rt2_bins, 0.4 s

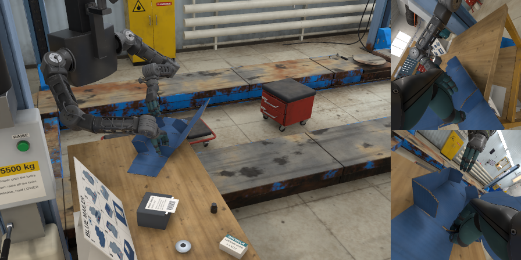R 607 -138 867, 16 6 -99, -37 93 0, 5, tips 15 32 124, 21 51 126, 4 53 126, -12 56 121. L 421 60 935, 34 15 -93, -38 93 1, 50, tips 15 -15 125, 21 -79 125, 4 -80 125, -13 -81 122. Base. Camera 1614 -1296 1879, -49 71 -51, 82 57 1

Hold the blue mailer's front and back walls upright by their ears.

0 129 128 129 128 128 128 255 131 156 117 126 114 120 128 123 124 129 123 127 129 127 128 128 128 128 119 128 128 128 128 128 128 128 129 128 128 128 128 128 128 128
